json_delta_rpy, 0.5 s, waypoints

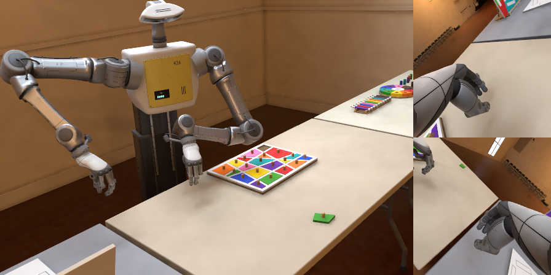R 456 -427 191, 0 0 -100, 82 57 0, 23, tips 15 31 134, 26 70 135, 7 70 135, -11 43 71. L 390 -54 96, 0 0 -100, -99 17 0, 24, tips 15 -31 134, 26 -71 135, 7 -71 135, -11 -43 71. Base. Camera 1877 -702 892, -84 41 -35, 46 88 -7

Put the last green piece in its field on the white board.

{"right": {"position": {"x": -0.1, "y": -0.8, "z": -0.4}, "thumb": {"thumb_x": 0.0, "thumb_y": 0.6, "thumb_z": 0.0}, "index": {"index_x": 0.0, "index_y": -0.2, "index_z": 0.0}, "middle": {"middle_x": 0.0, "middle_y": 0.1, "middle_z": 0.0}, "ring": {"ring_x": 0.0, "ring_y": 0.0, "ring_z": -0.7}}, "left": {"position": {"x": 145.3, "y": 118.7, "z": -5.7}, "thumb": {"thumb_x": -0.3, "thumb_y": 0.6, "thumb_z": 0.0}, "index": {"index_x": 0.0, "index_y": -0.4, "index_z": -0.6}, "middle": {"middle_x": 0.1, "middle_y": -0.7, "middle_z": 0.2}, "ring": {"ring_x": 0.0, "ring_y": 0.0, "ring_z": -0.2}}, "base": {"forward": 0.0, "left": -0.1, "turn_left": 0.0}}
